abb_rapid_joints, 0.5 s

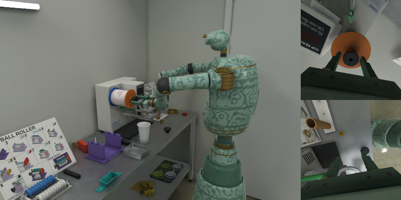R joints 82 47 -88 101 111 -101 11, 471 -229 975, 1 1 -100, -97 26 -1, 62. L joints 93 16 -127 95 4 -86 -8, 616 30 1060, 97 -26 0, 25 92 -31, 59. Torso joints 387. Base. Camera 120 1532 1520, 24 -93 -28, -97 -25 -1
T_ROB_R: MoveAbsJ [82.2,46.7,-88.3,101.3,110.7,-100.5,11.0], vmax, fine, tool0;
T_ROB_R: g_MoveTo 62.2;
T_ROB_L: MoveAbsJ [92.6,15.9,-127.0,95.4,4.0,-85.9,-7.9], vmax, fine, tool0;
T_ROB_L: g_MoveTo 59.2;
Set_torso [386.8];
Set_base [0.0,0.0,0.0];

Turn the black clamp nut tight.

T_ROB_R: MoveAbsJ [82.2,46.7,-88.3,101.3,110.7,-100.5,10.9], vmax, fine, tool0;
T_ROB_L: MoveAbsJ [81.9,21.7,-111.9,95.6,-4.1,-79.5,25.4], vmax, fine, tool0;
T_ROB_L: g_MoveTo 59.6;
Set_base [-0.1,-0.2,0.0];
